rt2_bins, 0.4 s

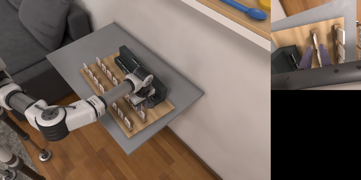R 735 -296 124, 1 0 -100, -100 -7 -1, 21. Base. Camera 422 -733 987, 32 50 -81, 84 -54 0

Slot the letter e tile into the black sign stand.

0 129 127 119 127 128 124 207 128 128 128
